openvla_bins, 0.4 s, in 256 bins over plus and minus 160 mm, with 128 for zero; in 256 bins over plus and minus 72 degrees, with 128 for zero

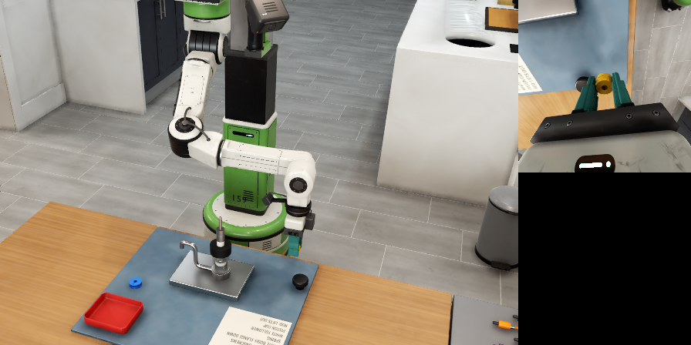R 99 207 1590, -2 86 51, 27 -49 83, 29. Base. Camera 1078, 2 -86 -51

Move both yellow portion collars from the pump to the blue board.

158 166 157 128 129 129 0 128 128 128
